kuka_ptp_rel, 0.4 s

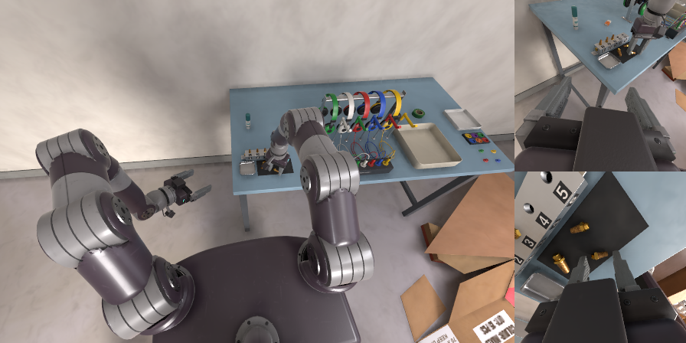R joints 1 56 30 65 1 29 37, 517 -195 23, 0 1 -100, -63 -78 -1, 42. L joints 22 40 38 107 -71 -65 -7, 444 137 148, 56 -69 -45, -79 -62 -3, 94. Torso joints 779. Camera 12 -12 841, 53 -10 -84, -18 -98 0

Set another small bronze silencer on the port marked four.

R: PTP_REL {A1 4.77, A2 1.19, A3 -3.15, A4 -2.30, A5 14.40, A6 9.94, A7 -0.16}
R: GRIP(32.1)
